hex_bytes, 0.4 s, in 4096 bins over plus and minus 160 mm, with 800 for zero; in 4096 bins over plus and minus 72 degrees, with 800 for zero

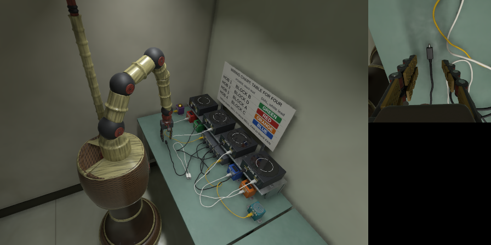R -66 1090 1069, -1 100 3, 95 0 31, 50. Base. Camera 1164, 4 65 76, 100 -7 0

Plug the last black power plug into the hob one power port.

81D81E97680481F7F2C58800800800
